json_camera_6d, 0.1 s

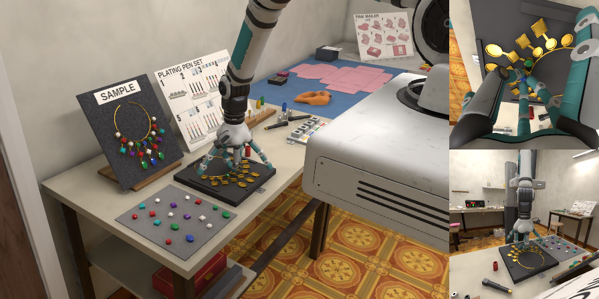R 27 49 1136, 0 88 47, -15 -46 87, 10, tips 0 -13 147, 104 -34 136, 7 10 147, -9 11 147, -103 -34 137. Base. Camera 1371, 0 -88 -47
{"arm": {"position": [0.027, 0.049, 1.136], "rotation": [-0.988, 0.071, -0.137, -0.154, -0.464, 0.872], "gripper": 0.010, "thumb": [0.000, -0.013, 0.147], "index": [0.104, -0.034, 0.136], "middle": [0.007, 0.010, 0.147], "ring": [-0.009, 0.011, 0.147], "little": [-0.103, -0.034, 0.137]}, "base": [0.000, 0.000, 0.000]}

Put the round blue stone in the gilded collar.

{"arm": {"position": [0.027, 0.050, 1.136], "rotation": [-0.989, 0.067, -0.129, -0.145, -0.464, 0.874], "gripper": 0.000, "thumb": [0.000, -0.010, 0.145], "index": [0.104, -0.034, 0.136], "middle": [0.005, 0.008, 0.145], "ring": [-0.006, 0.008, 0.145], "little": [-0.103, -0.034, 0.137]}, "base": [0.000, 0.000, 0.000]}
